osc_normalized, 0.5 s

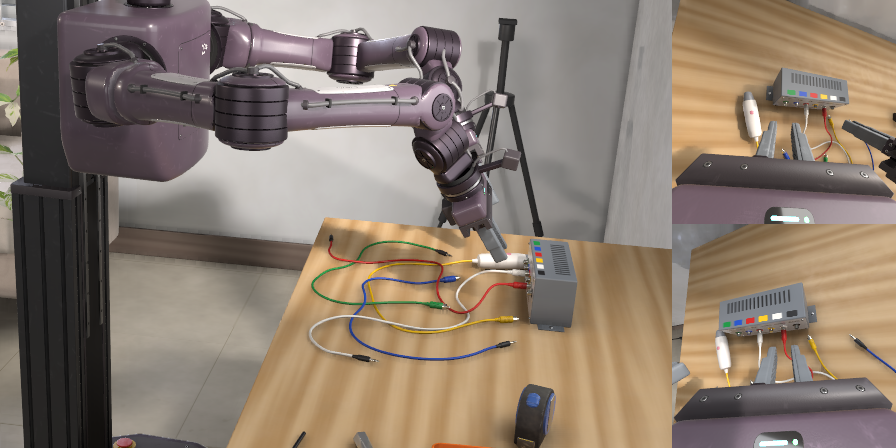R 668 -91 110, 49 25 -83, 8 -97 -25, 20. L 644 69 141, 53 -23 -81, 0 -96 27, 20. Base. Camera 679 -1648 683, -16 93 -34, 98 19 5

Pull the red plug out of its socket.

[0.084, 0.049, -0.117, 0.011, 0.020, -0.025, 0.64, 0.101, -0.040, -0.175, 0.002, 0.057, 0.069, 0.64, 0.000, 0.000, 0.000]
